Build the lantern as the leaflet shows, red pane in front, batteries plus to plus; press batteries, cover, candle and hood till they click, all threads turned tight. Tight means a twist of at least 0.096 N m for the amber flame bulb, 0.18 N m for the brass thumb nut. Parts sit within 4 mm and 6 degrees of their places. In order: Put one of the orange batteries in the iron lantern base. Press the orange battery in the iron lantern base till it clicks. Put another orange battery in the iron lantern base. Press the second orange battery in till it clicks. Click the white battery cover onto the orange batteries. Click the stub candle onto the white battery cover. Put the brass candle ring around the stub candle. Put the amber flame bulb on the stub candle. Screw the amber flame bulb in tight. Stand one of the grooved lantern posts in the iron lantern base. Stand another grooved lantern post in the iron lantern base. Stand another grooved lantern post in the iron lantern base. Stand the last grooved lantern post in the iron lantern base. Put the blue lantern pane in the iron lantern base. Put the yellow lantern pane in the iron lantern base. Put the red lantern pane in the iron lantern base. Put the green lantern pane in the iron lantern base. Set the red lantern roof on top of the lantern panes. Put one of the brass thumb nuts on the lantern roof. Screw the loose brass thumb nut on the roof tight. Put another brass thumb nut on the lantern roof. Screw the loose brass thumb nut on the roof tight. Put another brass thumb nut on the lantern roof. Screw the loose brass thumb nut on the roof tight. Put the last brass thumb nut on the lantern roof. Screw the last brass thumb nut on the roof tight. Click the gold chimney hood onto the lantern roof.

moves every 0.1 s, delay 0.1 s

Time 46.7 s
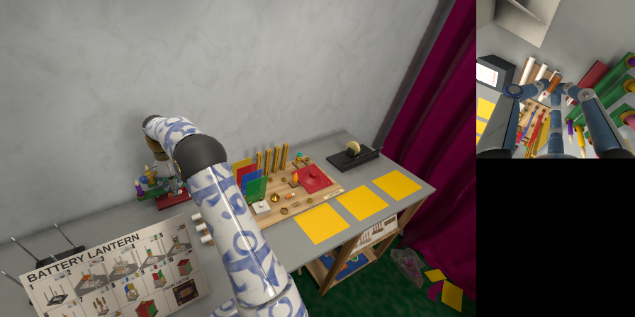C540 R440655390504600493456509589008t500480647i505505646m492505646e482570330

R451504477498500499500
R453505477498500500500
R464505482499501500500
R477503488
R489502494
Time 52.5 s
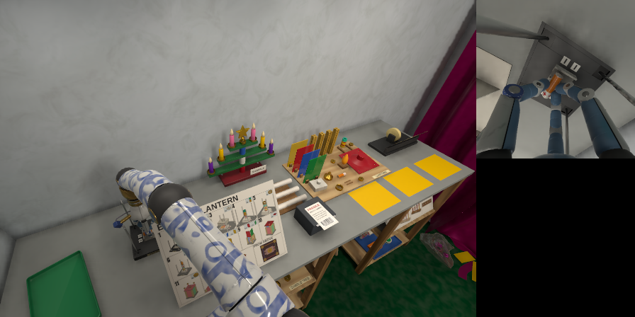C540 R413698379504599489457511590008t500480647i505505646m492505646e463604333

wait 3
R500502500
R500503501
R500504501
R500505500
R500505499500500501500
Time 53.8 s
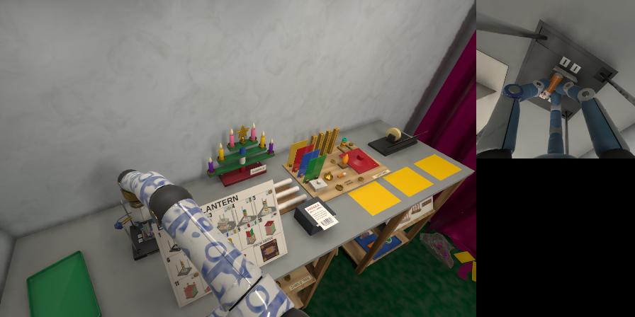C540 R413700379504599489457511590008t500480647i505505646m492505646e463606333

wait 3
R500502500t500514494i487490490m512492492
R500504500t500525486i474483477m525485479
Rt500533477i466478462m534480465
R501502499t500532478i467478463m533480466
R500502500t500524486i475483475m526484477
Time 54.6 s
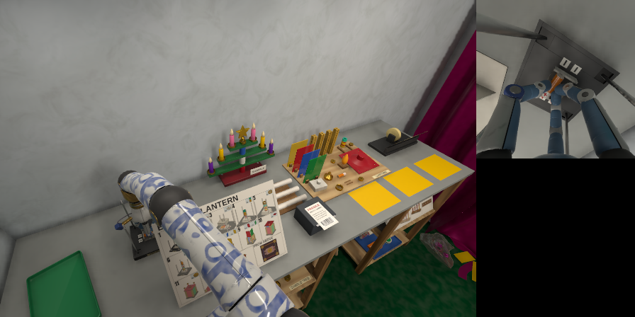C540 R413701379504599489457511590004t500485645i503505645m493505645e463606333

Rt500509497i495493493m508494493
Rt500499502i510502501m494502501
R500501500t500498502i512503502m492503502
Rt500499501
Ri508502502
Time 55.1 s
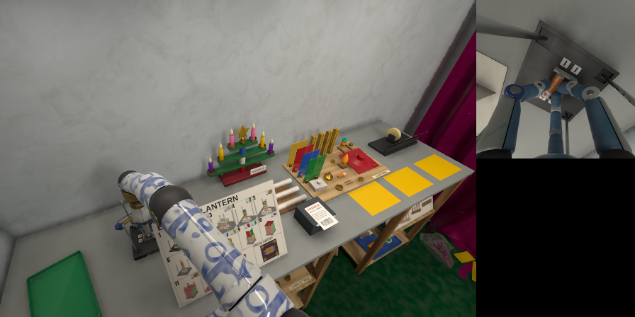C540 R413701379504599489457511590014t500482647i511508646m488507646e463606333

R501498500502500501500
R502494498504500501500i501500500
R503492496507500503500
R503493495508501504500
R503495496506501502500
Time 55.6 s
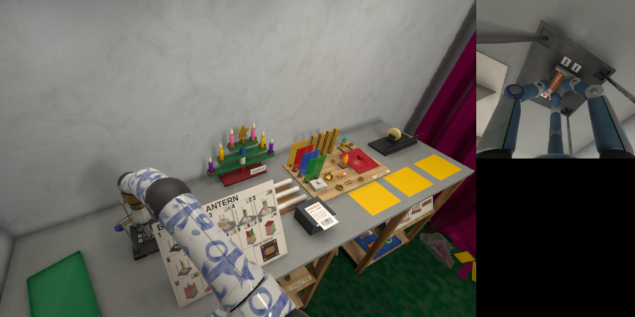C540 R414699378500600497457503590019t500482647i516509647m485508647e464598331

R501499498502500501500
hold
R500501500t500504500i497498500m503498500
Rt500506500i495497500m505497500
Rt500506500
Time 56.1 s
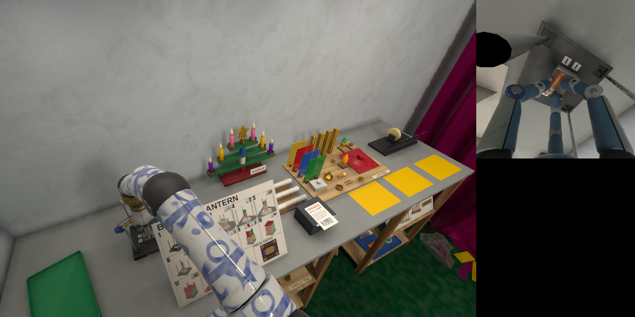C540 R414698377499600500458499591016t500484647i514508647m486508647e464592329

Rt500506500i495497500m505497500
Rt500506500i495497500m505497500
Rt500506500i495497500m505497500
Rt500505499i495497499m505497499
R500504500t500505497i494496496m507496496
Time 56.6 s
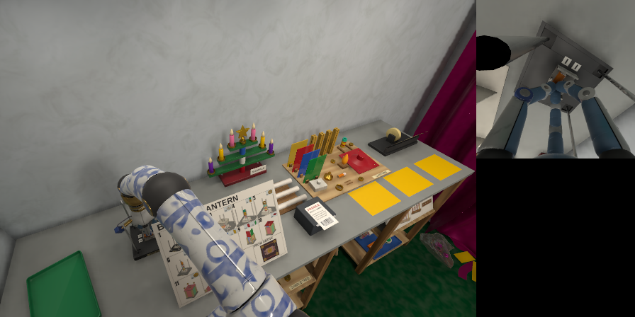C540 R414698377499600500458499591001t500492647i508504648m492504648e464592329

R500506500t500505497i494496496m507496496
R500507500
R500507500
R500508500i495497498
R500509500
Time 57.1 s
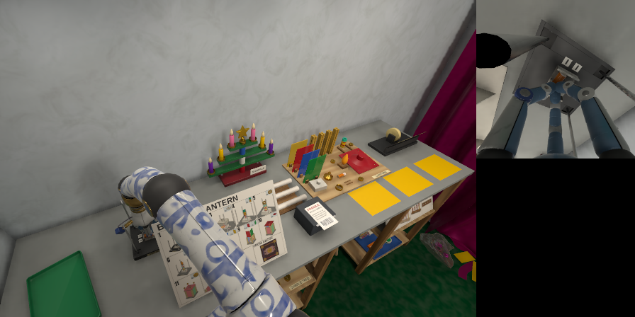C540 R414699378499600500458499591000t500493647i506503646m493503647e464593330

R500509499i495498498m506498497
R500509499
hold
hold
Rt500504498m505499498
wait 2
R501495499
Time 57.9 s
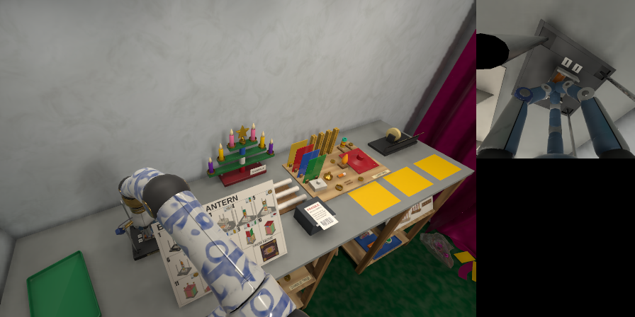C540 R413700378498600500458499591000t500492647i506503646m493503646e463594330

R501479499i496499498
R500460500t500499499i500501499m501501499
R500449500t500490500i508505500m492505500
R500445500t500484500i513507500m487508500
R500444500i512507500
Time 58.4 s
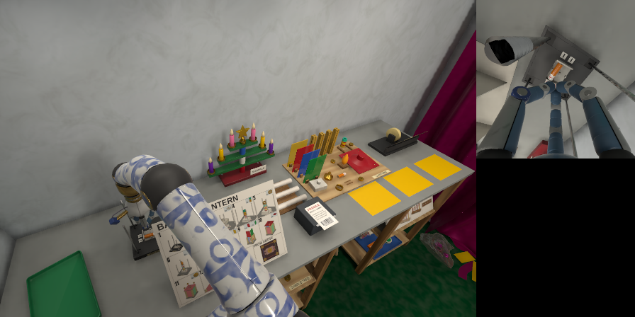C540 R414682377498600500457499590007t500488646i510506646m490506646e466584327

R505445502
R511448504
R525457508
R538468512t500501500i500499500m500499500
R547480515i500499500
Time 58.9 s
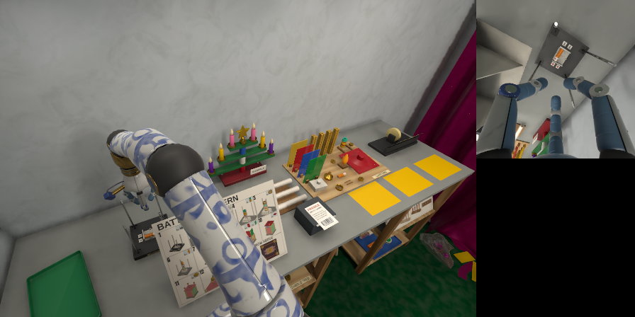C540 R422655380498600501457499590030t500477647i520512646m480512647e474569323

R551488516499499499500
R553491517
R553492517
R553492517
R552492517
